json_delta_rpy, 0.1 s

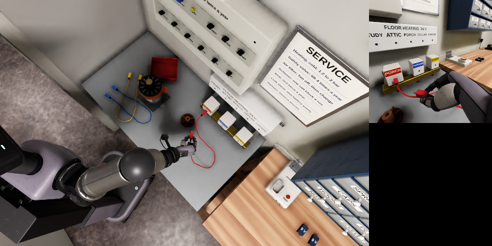R 438 -354 119, 73 22 -65, 31 -95 2, 3, tips 13 27 105, 14 49 106, 5 37 54, -8 36 48. Base. Camera 232 -443 1154, 23 14 -96, 53 -85 1

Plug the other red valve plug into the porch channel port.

{"arm": {"position": {"x": 11.9, "y": -10.8, "z": 4.2}, "rotation": {"roll": 0.4, "pitch": 0.0, "yaw": -4.1}, "grip": 0.00}}
